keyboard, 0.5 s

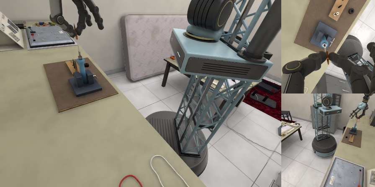R -215 143 515, 4 99 9, 49 -10 87, 2, tips 0 -15 175, 30 96 176, 0 10 177, -30 95 176. Camera 1209, 6 61 79, 99 -10 0

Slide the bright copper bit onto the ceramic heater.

> d3 s4 x2
